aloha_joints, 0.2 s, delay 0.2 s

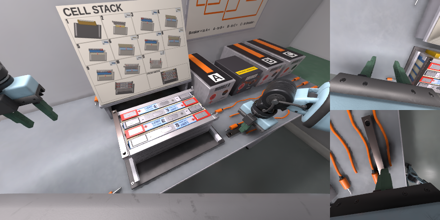R joints 115 66 -102 113 -96 78 -67, 452 -341 12, 2 0 -100, -91 -42 -1, 0. L joints 128 76 -85 124 103 -103 -105, 382 359 182, 0 0 -100, 42 -91 0, 50. Torso joints 420. Base. Head 0 50. Camera 183 0 461, 64 0 -77, 0 -100 0
[2.240, 1.320, -1.491, 2.161, 1.793, -1.792, -1.839, 0.45, 2.001, 1.145, -1.777, 1.966, -1.673, 1.364, -1.176, 0.00, 0.420, 0.000, 0.000, 0.000, 0.000, 0.873]

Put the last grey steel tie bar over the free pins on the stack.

[2.242, 1.321, -1.489, 2.163, 1.794, -1.793, -1.839, 0.45, 2.016, 1.146, -1.764, 1.970, -1.651, 1.392, -1.161, 0.00, 0.419, 0.000, 0.000, 0.000, 0.000, 0.872]
